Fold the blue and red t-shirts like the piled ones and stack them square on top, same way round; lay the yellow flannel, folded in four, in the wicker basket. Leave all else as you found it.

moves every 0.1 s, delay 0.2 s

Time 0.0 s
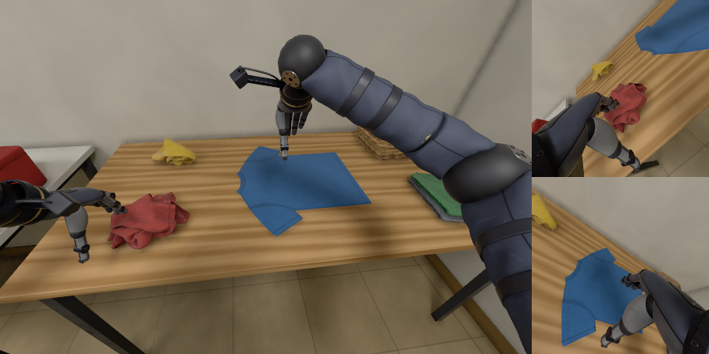C538 R514566367500600500504500600096t515488623i521606624m504606625r487607622l472604602e581548310 L419592319500600500496500400096t515512623i521394624m504394625r487393622l472396602e371587245 E503538

hold
R501500500
R504502499499500502500
R511506498498499504500
R519510497496499506500e518519496
R526512494495498508500e523528494
R534515492495498509500e530532489
R543516490495499510500e538534482
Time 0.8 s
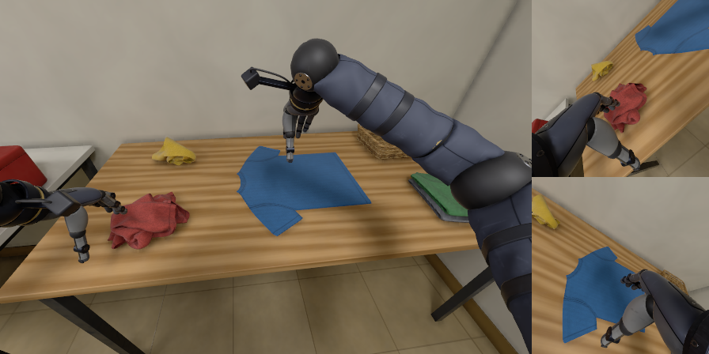C538 R518568367495600497503503600096t515488623i521606624m504606625r487607622l472604602e586552309 L419592319500600500496500400096t515512623i521394624m504394625r487393622l472396602e371587245 E503538

R551517487496500511500e541536476
R558517483497501510500e543537469
R563517479499502508500e543537462
R566515474500502506500e543532455
R567513469502503503500e541525450
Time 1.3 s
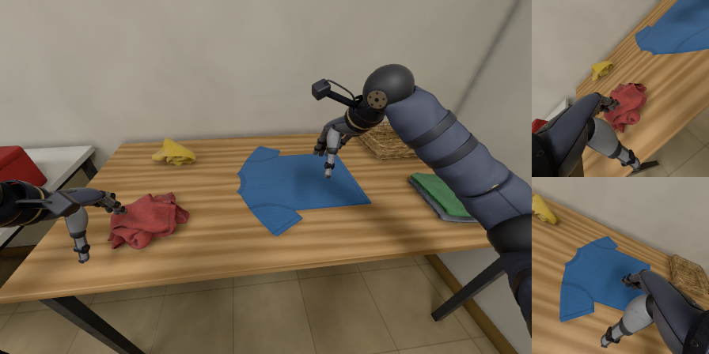C538 R541577360477597489501511599096t515488623i521606624m504606625r487607622l472604602e606571298 L419592319500600500496500400096t515512623i521394624m504394625r487393622l472396602e371587245 E503538

R565509464503503499500e538518447
R560506461503503495500e534510446
R553502460503502493500e530500447
R544498461502501490500e526493451
R535496464502499489500e520489458
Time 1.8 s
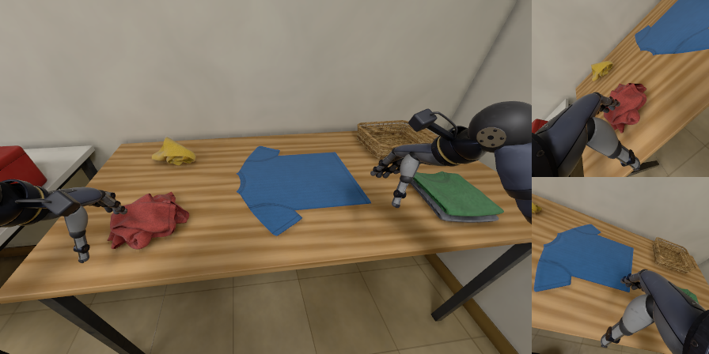C538 R576583344474596495506507600096t515488623i521606624m504606625r487607622l472604602e627584271 L419592319500600500496500400096t515512623i521394624m504394625r487393622l472396602e371587245 E503538

R527494468502499489500e516486463
R520494473501499489500e512485471
R514494479500498490500e508486479
R509496485500498493500e505489485
R505498491500499496500
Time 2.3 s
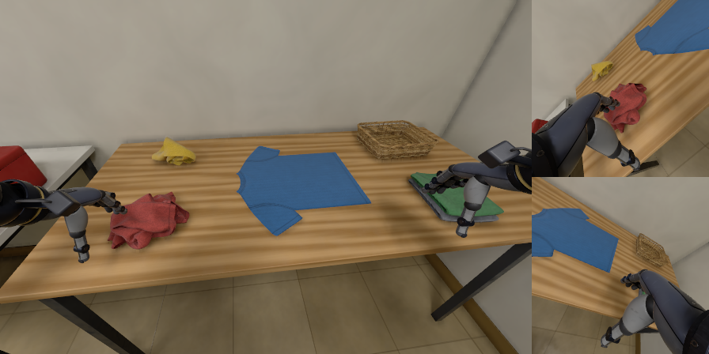C538 R595581326492600500506500600096t515488623i521606624m504606625r487607622l472604602e638578248 L419592319500600500496500400096t515512623i521394624m504394625r487393622l472396602e371587245 E503538

R502499496
R501499499499500499500
hold
R500500500500500500500
hold
